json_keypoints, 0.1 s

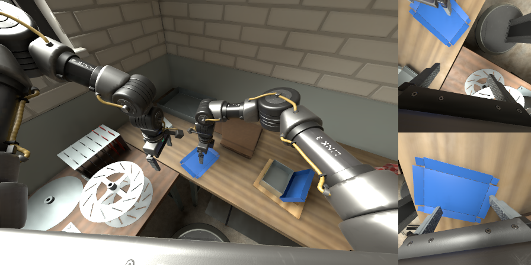R 525 -3 806, 0 1 -100, 97 -24 0, 110. L 412 166 948, -1 -4 -100, -98 19 0, 110. Base. Head 3 49. Camera 128 5 1422, 66 3 -75, 5 -100 0
{"right": {"points": [525.6, -4.0, 925.6, 462.4, 12.2, 805.9, 588.3, -18.7, 805.4]}, "left": {"points": [413.1, 169.7, 1067.4, 348.4, 177.9, 947.6, 476.0, 153.1, 947.5]}, "base": [0.0, 0.0, 0.000], "head": [0.051, 0.849]}

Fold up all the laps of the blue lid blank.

{"right": {"points": [552.7, -28.6, 927.4, 488.3, -39.7, 807.7, 615.4, -14.5, 807.1]}, "left": {"points": [418.8, 122.0, 1014.3, 356.3, 103.2, 894.4, 483.0, 132.4, 894.3]}, "base": [0.1, 0.0, 0.000]}
